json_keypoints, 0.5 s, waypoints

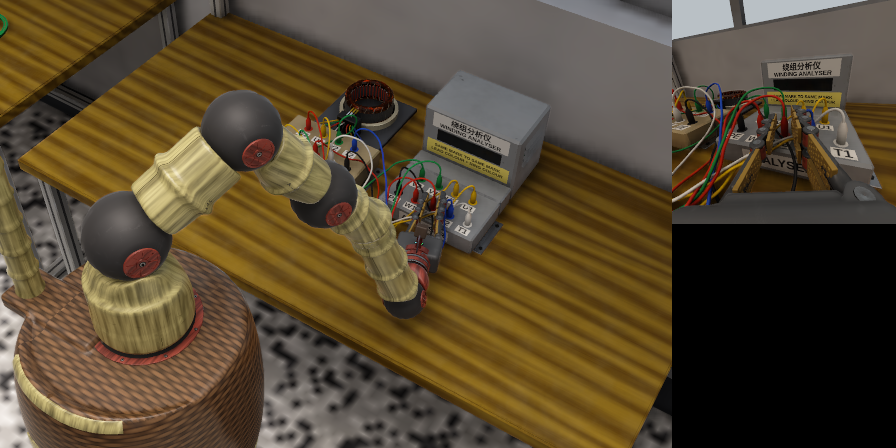R 740 -150 77, 95 30 -2, 30 -95 -1, 23. Base. Camera -552 -735 1511, 57 37 -73, 55 -84 1
{"arm": {"points": [625.9, -186.7, 79.3, 733.7, -129.9, 76.9, 746.7, -170.9, 76.6]}, "base": [0.0, 0.0, 0.000]}

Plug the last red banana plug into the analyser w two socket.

{"arm": {"points": [567.4, -205.6, 129.6, 675.1, -148.6, 127.4, 688.2, -189.7, 127.2]}, "base": [-0.1, 0.0, 0.000]}
